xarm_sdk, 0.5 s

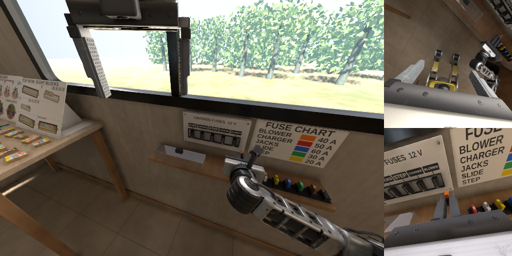R 466 -241 121, 85 -44 -29, -46 -89 0, 8. L 340 36 412, 0 0 -100, 0 -100 0, 110. Base. Camera 130 -11 459, 85 -11 -51, -12 -99 0
right.set_servo_cartesian([465.5, -241.1, 120.8, -179.5, -73.3, -27.6])
right.set_gripper_position(60)
left.set_servo_cartesian([339.7, 36.4, 411.6, 180.0, -0.1, 0.0])
left.set_gripper_position(850)
base.move(0.0, 0.0, 0.0)

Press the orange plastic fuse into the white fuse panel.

right.set_servo_cartesian([499.0, -221.1, 124.0, -162.1, -88.9, -44.5])
right.set_gripper_position(2)
left.set_servo_cartesian([339.7, 36.3, 411.5, 180.0, 0.0, 0.0])
base.move(-0.2, 0.0, 0.0)
